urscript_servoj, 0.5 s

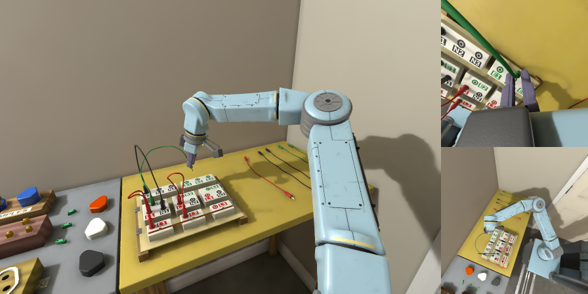R joints 43 56 89 95 -82 84 -22, 598 66 101, 18 20 -96, 75 -67 0, 10. Torso joints 350. Camera 0 198 426, 84 -35 -41, -39 -92 -4
servoj([0.7545, 0.9826, 1.5554, 1.6628, -1.4235, 1.4648, -0.3782])
rq_move(218)
set_torso([0.350])

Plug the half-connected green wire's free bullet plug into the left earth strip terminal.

servoj([0.8898, 0.9856, 1.6694, 1.9702, -1.5968, 1.1224, 0.2956])
rq_move(254)
set_torso([0.348])
